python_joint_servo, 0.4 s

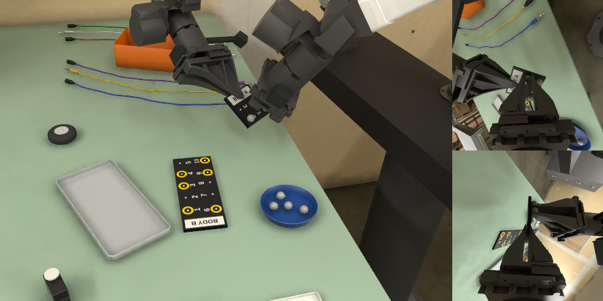R joints 12 47 68 62 32 -7, 448 -73 98, -15 84 -53, -28 47 84, 5. L joints 37 25 99 24 78 95, 409 -60 98, 28 -48 -83, -74 44 -51, 13. Camera 776 644 563, -32 -73 -60, -93 38 3
right.servo_j([0.209, 0.824, 1.189, 1.074, 0.554, -0.130])
right.gripper.move(0.005)
left.servo_j([0.641, 0.441, 1.725, 0.419, 1.353, 1.665])
left.gripper.move(0.013)

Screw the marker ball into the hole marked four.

right.servo_j([0.210, 0.824, 1.189, 1.077, 0.550, -0.129])
right.gripper.move(0.000)
left.servo_j([0.643, 0.466, 1.655, 0.462, 1.353, 1.349])
left.gripper.move(0.011)
